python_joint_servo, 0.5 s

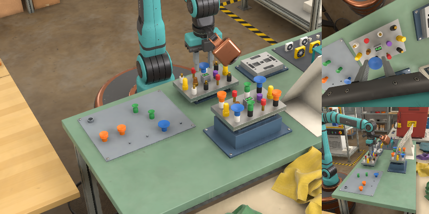R joints -13 -3 102 0 81 2, 611 130 116, 0 -1 -100, -20 98 -1, 36. Camera 2078 -114 1068, -80 5 -60, 11 99 -6
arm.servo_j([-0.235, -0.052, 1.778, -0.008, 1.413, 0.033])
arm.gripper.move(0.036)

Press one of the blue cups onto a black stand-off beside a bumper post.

arm.servo_j([-0.384, -0.155, 1.892, 0.001, 1.409, -0.093])
arm.gripper.move(0.026)
